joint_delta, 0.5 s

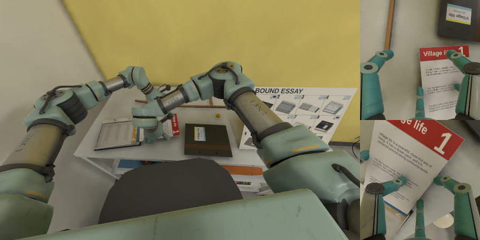R joints 90 1 -108 105 -139 97 78, 434 56 814, 27 -5 -96, -96 -2 -26, 64, tips 0 -40 146, 35 20 147, -35 20 147. L joints 82 17 -90 65 -93 81 -135, 576 0 845, -13 -48 -87, -87 -37 33, 120, tips 0 68 147, 59 -34 147, -59 -34 147. Torso joints 312. Base. Head -8 51. Camera 102 -9 1341, 62 -9 -78, -14 -99 0

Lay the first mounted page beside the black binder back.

R493498496498494498504498t500500500i499498500m501497500 L493506497511496492514499t500501500i499500500m498504500 B500500500
